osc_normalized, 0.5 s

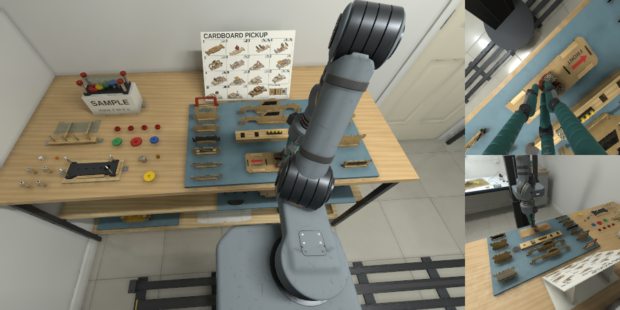R 434 -74 73, -1 12 -99, 1 99 12, 16. Base. Camera 10 165 775, 54 -3 -84, -6 -100 0

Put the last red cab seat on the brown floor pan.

[0.000, -0.001, -0.047, 0.000, 0.000, 0.000, 0.79, 0.000, 0.000, 0.000]
